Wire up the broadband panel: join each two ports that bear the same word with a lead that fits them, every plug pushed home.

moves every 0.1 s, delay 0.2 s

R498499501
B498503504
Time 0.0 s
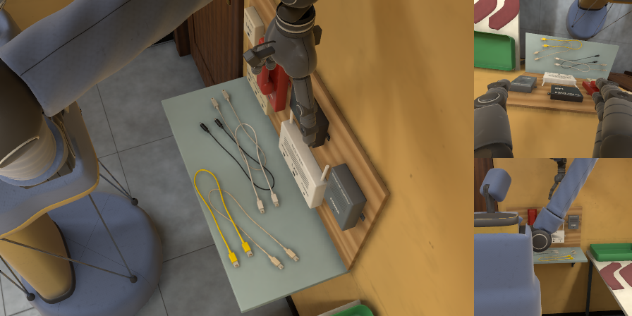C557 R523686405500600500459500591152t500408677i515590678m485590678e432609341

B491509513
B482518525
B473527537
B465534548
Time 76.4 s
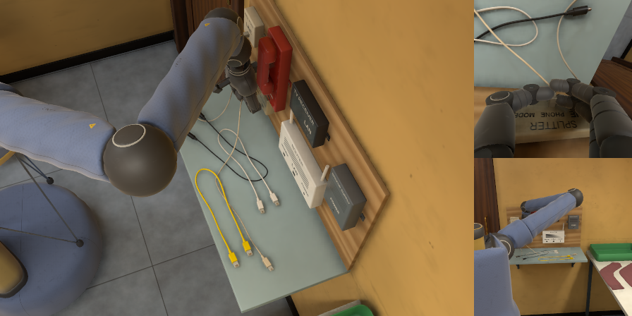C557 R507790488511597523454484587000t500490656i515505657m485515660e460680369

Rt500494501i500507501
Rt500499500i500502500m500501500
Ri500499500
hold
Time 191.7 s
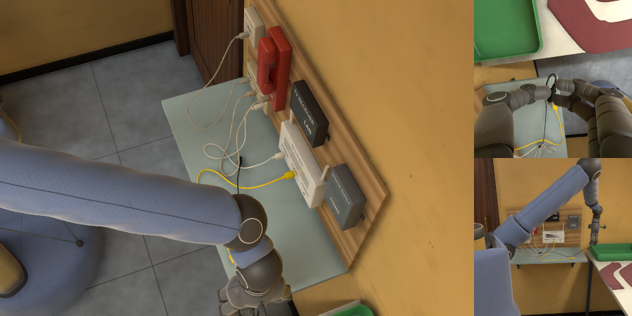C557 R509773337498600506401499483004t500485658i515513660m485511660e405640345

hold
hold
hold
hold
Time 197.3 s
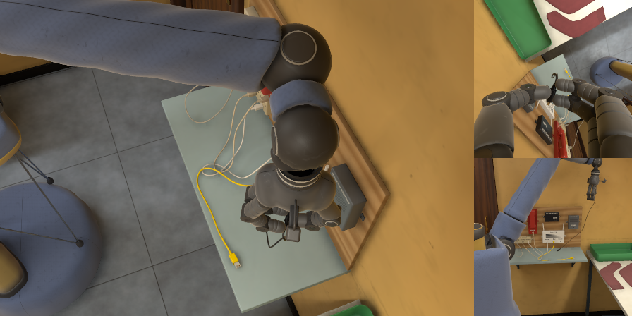C557 R522690344500600506401499516004t500485658i515513659m485510660e411615386

R504493487499503500500t500506497i500496498
R502494490
R500496494t500507496i500496498m500493497
R499497497500501500500
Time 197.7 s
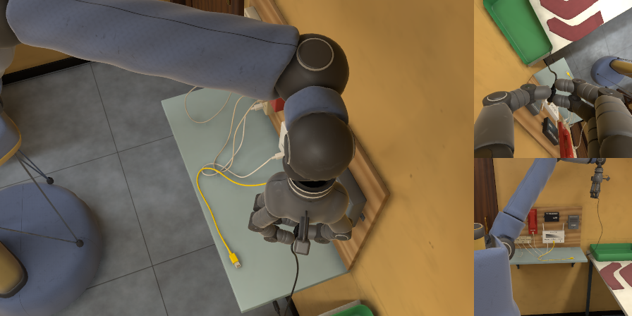C557 R524686338500600505402499521003t500485659i515512659m485511660e419617392

hold
hold
hold
hold
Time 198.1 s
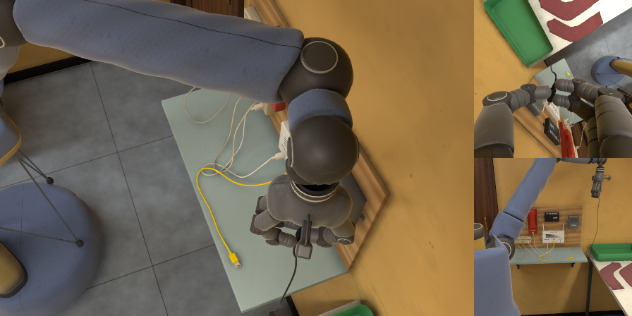C557 R525686337500600505402499522003t500485659i515512659m485510660e421617393

hold
hold
hold
hold
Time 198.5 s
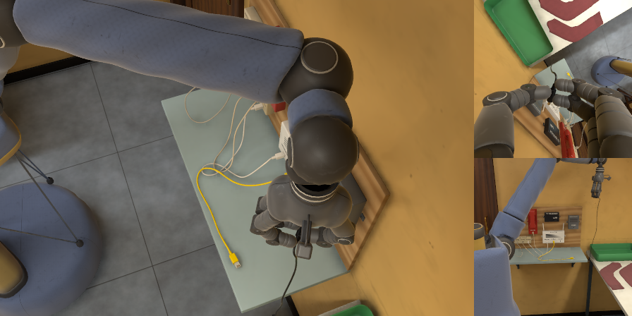C557 R525686337500600505402499522003t500485659i515512659m485510660e421617393

hold
hold
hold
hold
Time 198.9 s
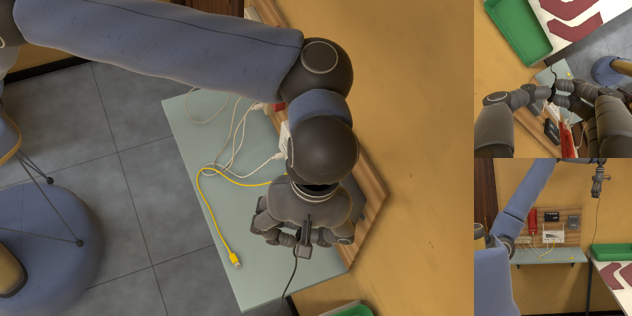C557 R525686337500600505402499522003t500485659i515512659m485510660e421617393

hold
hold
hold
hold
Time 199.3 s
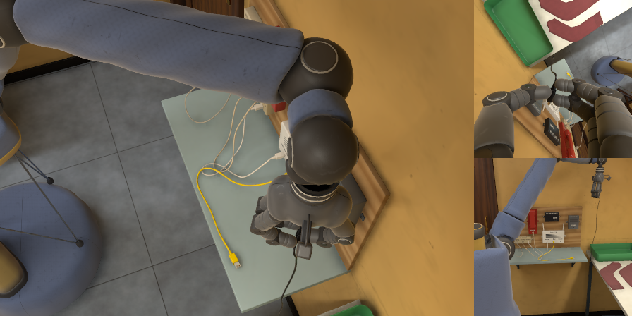C557 R525686337500600505402499522003t500485659i515512659m485510660e421617393

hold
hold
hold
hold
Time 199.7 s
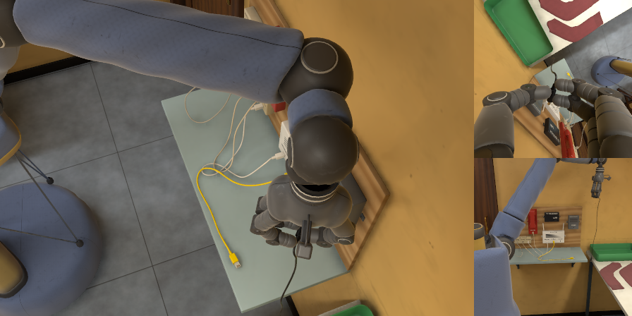C557 R525686337500600505402499522003t500485659i515512659m485510660e421617393

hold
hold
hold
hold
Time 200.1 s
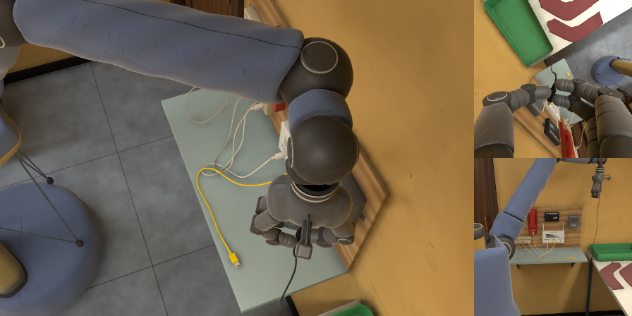C557 R525686337500600505402499522003t500485659i515512659m485510660e421617393

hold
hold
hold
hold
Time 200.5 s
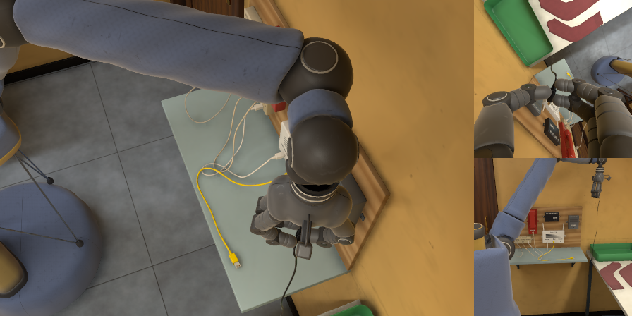C557 R525686337500600505402499522003t500485659i515512659m485510660e421617393

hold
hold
R498491500503502498500
R499483500507504496500
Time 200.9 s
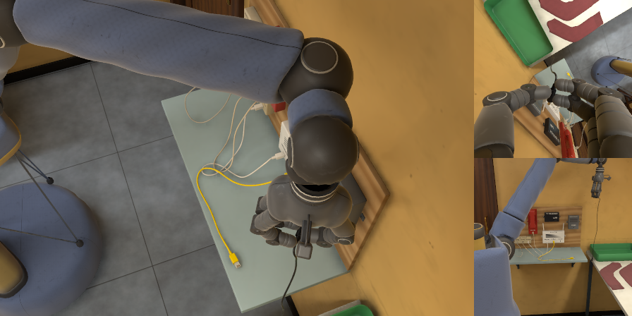C557 R525686337500600505402499522003t500485659i515512659m485510660e421617393

R500475500510507494500
R501471501512510493500
R501469505513511492500
R501470508513512492500e486506470
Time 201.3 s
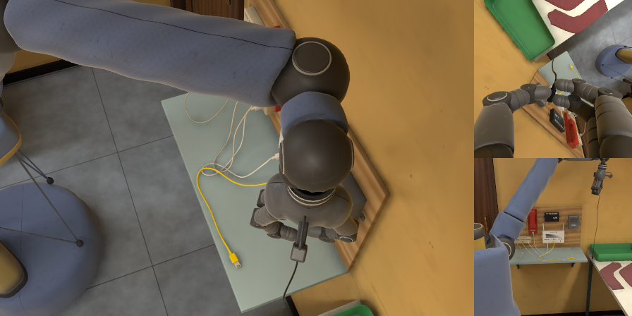C557 R526679337507599515404502529003t500485659i515512659m485510660e419618390

R500473513511513492500e475504462
R499476517509515492500e472508456
R498480520507514493500e474513454
R498485521506513495500e475516455
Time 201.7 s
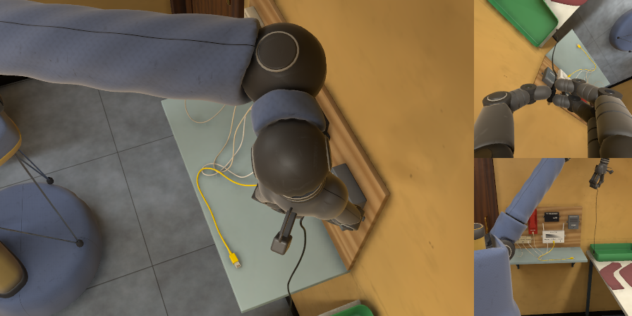C557 R527669341519594527411505545003t500485659i515512659m485510660e411618379

R498487523505512496500e473515458
R497487528505513495500e470514460
R496487533504514495500e469512468
R495490539502513496500e476509478
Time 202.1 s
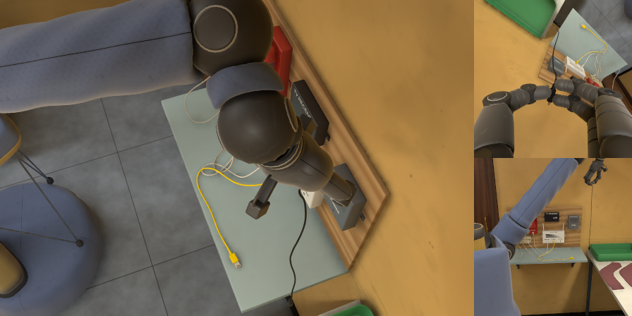C557 R528661351534589530423508564003t500485659i515512659m485510660e396622360

R494494543501511498500e486508484
R494498545501509499500e494508487
R493500544501508500500
R491501543501507500500
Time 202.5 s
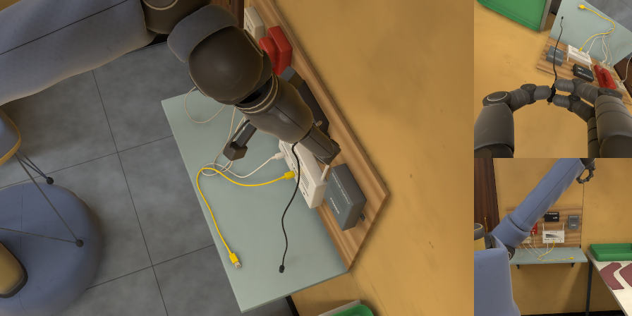C557 R526658367543587525436510577003t500485659i515512659m485510660e384625350

R489501544501506500500
R488502544501505500500
R488503541500504500500
R490503532
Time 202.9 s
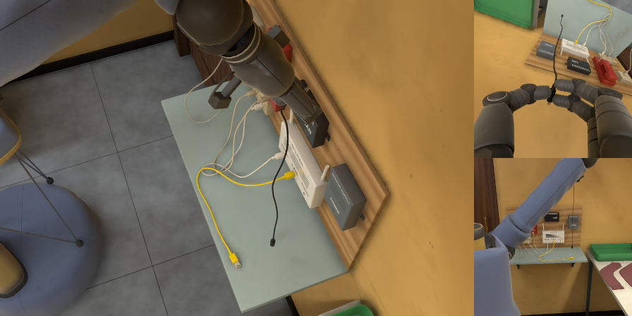C557 R523659385545587520445509583003t500485659i515512659m485510660e382627347

R493502522
R495501512501500500500
R497500506
hold
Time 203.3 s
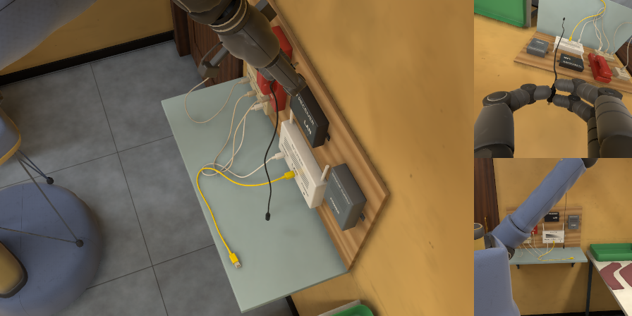C557 R520661397546587519448510585003t500485659i515512659m485510660e381627347

hold
R498498501
hold
hold
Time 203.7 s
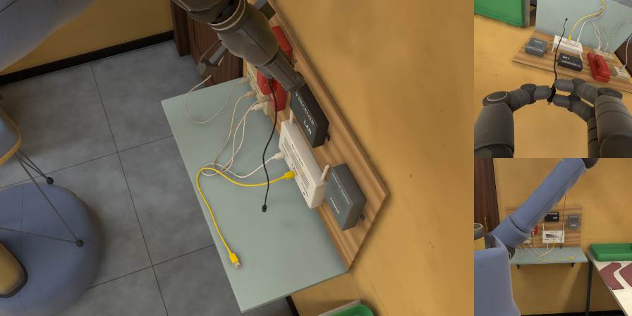C557 R520661398546587519448509585003t500485659i515512659m485510660e382627346

R499498501
hold
hold
hold
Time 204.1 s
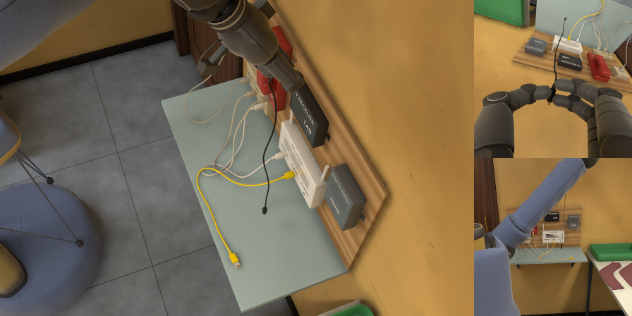C557 R520661398546587519447509585003t500485659i515512659m485510660e382627347

hold
hold
hold
hold
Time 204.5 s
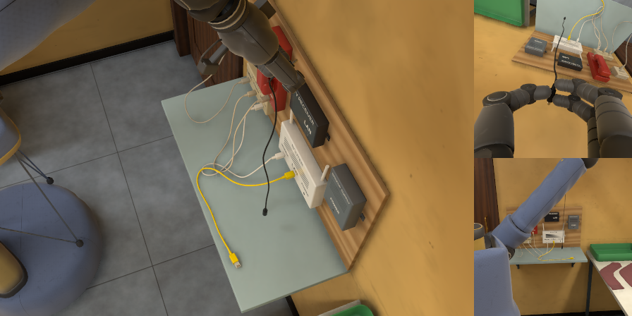C557 R520661398546587519447509585003t500485659i515512659m485510660e382627347

hold
hold
hold
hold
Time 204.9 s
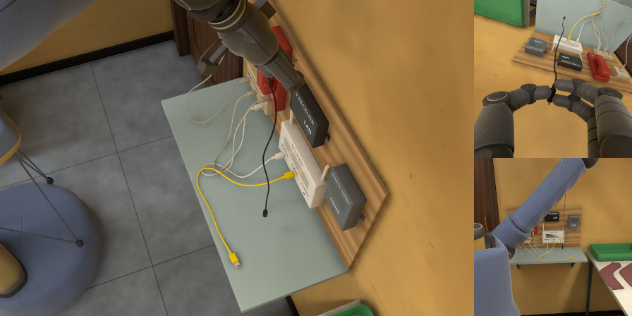C557 R520661398546587519447509585003t500485659i515512659m485510660e382627347

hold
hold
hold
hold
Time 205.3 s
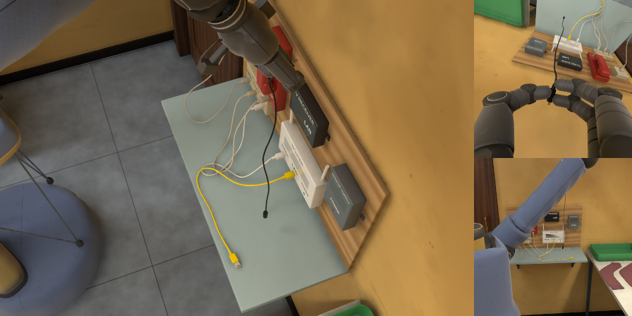C557 R520661398546587519447509585003t500485659i515512659m485510660e382627347

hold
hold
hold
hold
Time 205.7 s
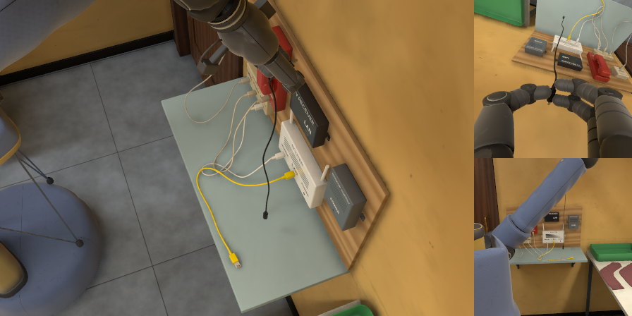C557 R520661398546587519447509585003t500485659i515512659m485510660e382627347

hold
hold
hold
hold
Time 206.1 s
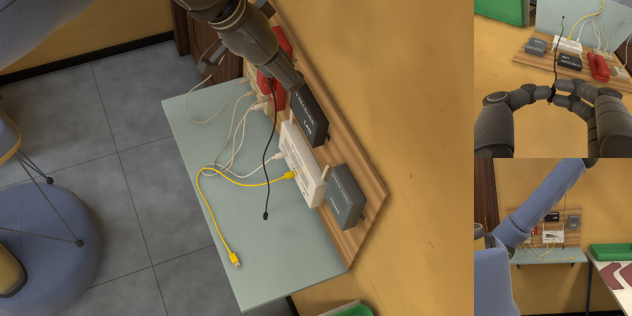C557 R520661398546587519447509585003t500485659i515512659m485510660e382627347

R496508496500500501500
R494518489500500503500
R492527480499500504500
R491533473498500505500
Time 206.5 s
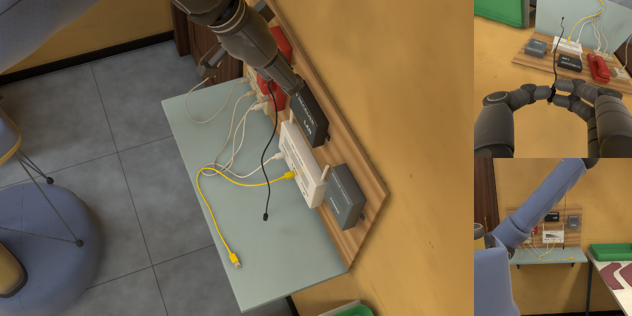C557 R519663397545587519447509585003t500485659i515512659m485510660e382628346

R492534469498500506500
R493532467497500507500
R495532466497500507500
R497533467497500507500
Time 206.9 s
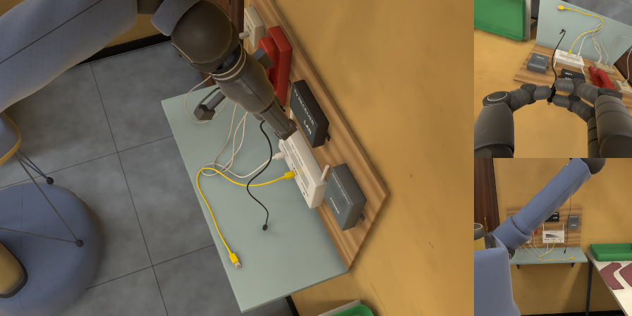C557 R516677385538591518447506584003t500485659i515512659m485510660e381633340

R500534468497500507500
R502535469497500506500
R505536471497500506500e515503503
R507537472497500506500e515493513
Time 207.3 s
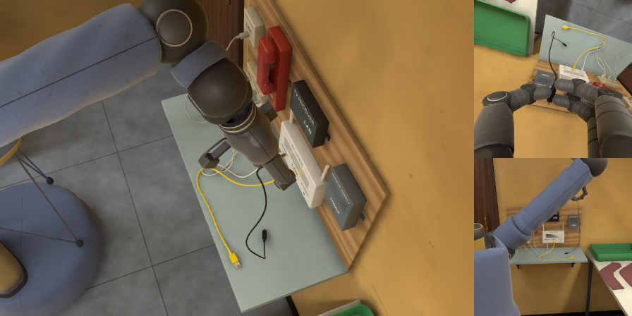C557 R515692371529595514446504584003t500485659i515512659m485510660e382635339

R509537475496500506500e520493515
R510538477496500506500e527502509
R513542482497501506500e532511504
R514544488497501505500
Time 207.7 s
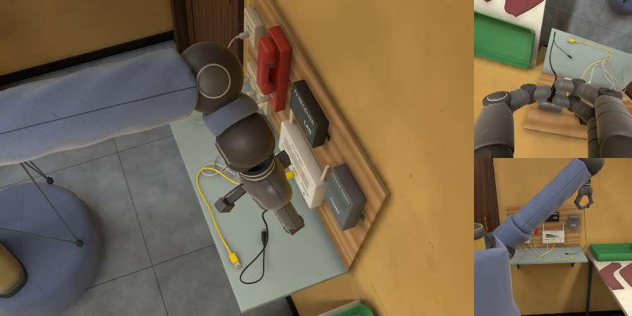C557 R519708359520597511445502584003t500485659i515512659m485510660e387634342

R512545498497500505500
R509544507498500505500
R507543515498500504500
R506541522498500503500
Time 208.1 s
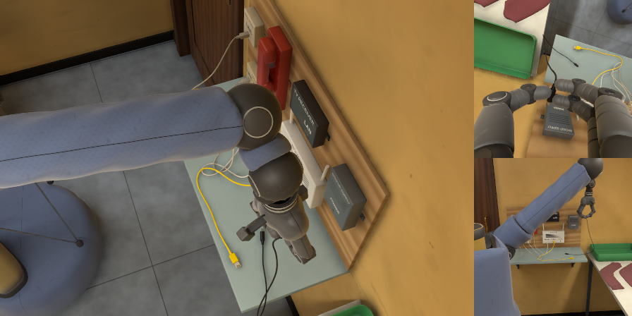C557 R524725355513599508445501584003t500485659i515512659m485510660e399638343

R506538528499500502500
R507534532499500501500
R513530533
R519524532500500500500
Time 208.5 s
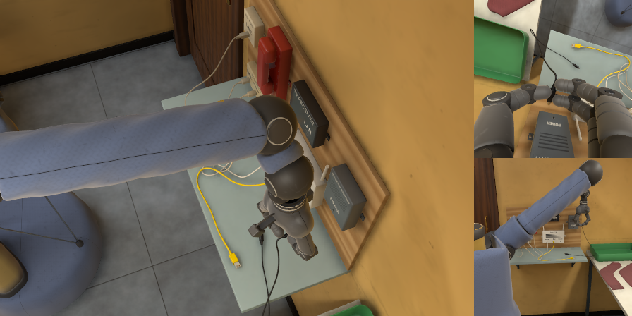C557 R527745365507600505445500584003t500485659i515512659m485510660e409645343

R521516524
R518508515
R513501508
R507499504
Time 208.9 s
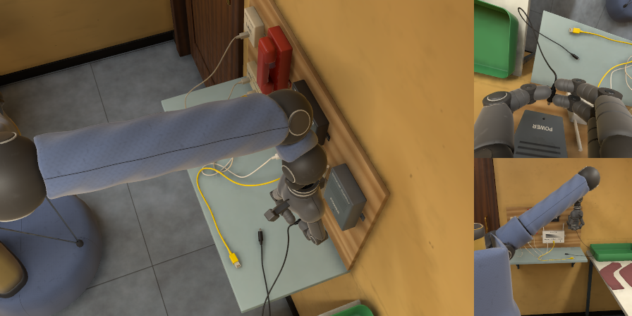C557 R534755376507600505446500584003t500485659i515512659m485510660e420651346

R504498502
R502499502
R501499501
R500499501
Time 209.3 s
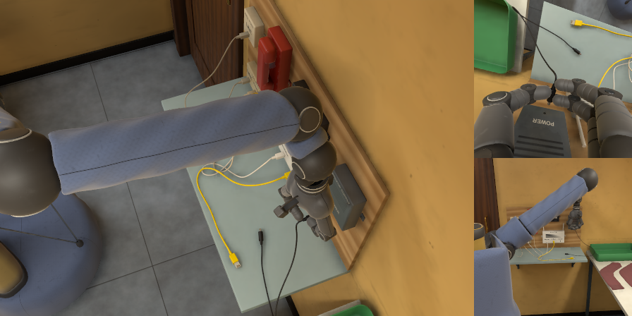C557 R539756378507600505446500584003t500485659i515512659m485510660e424653348

hold
hold
hold
hold
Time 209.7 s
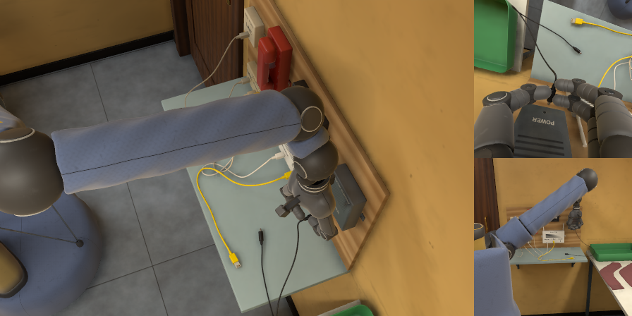C557 R540756379507600505445500584003t500485659i515512659m485510660e425653349

hold
R498498499
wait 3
R505496501500500501500
R511495502
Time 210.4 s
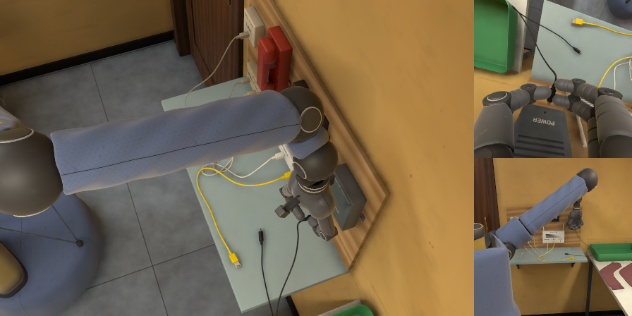C557 R539756378507600505445500584003t500485659i515512659m485510660e425653348

R511496503
R507499503
R503499502
R502500502
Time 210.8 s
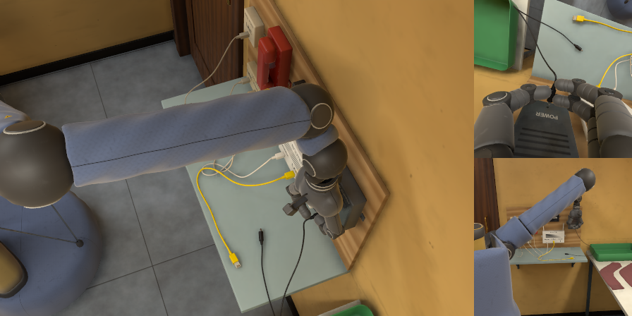C557 R543755379506600505446499584003t500485659i515512659m485510660e428653352

R501500501
R501501501
R500501501
R500501501
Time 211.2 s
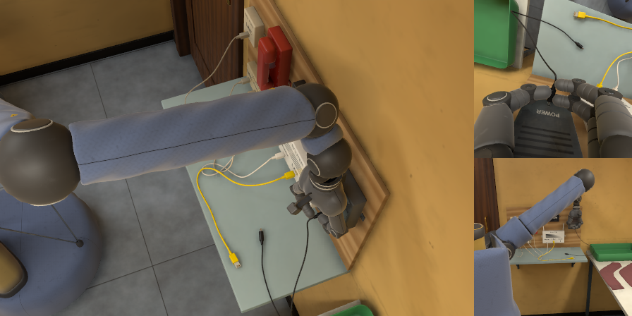C557 R545756380506600505445499584003t500485659i515512659m485510660e430653353

R500500501
R500499501
R500498501
R500498500
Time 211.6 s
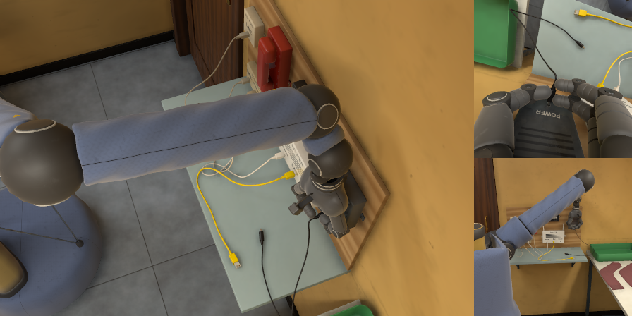C557 R546757380506600505445499584003t500485659i515512659m485510660e431654353

hold
hold
hold
R500496500
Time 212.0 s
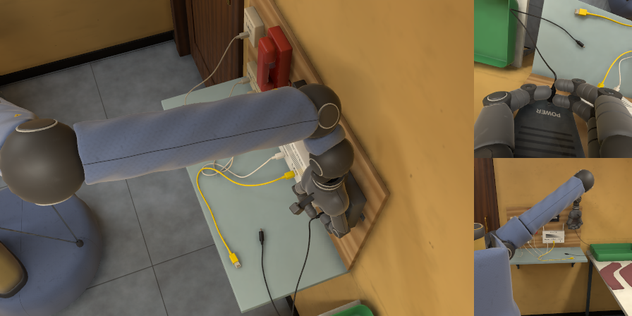C557 R546757380506600505445499584003t500486659i515512659m485510660e431654353

R500495501
R500495501
R501495501
R501494501
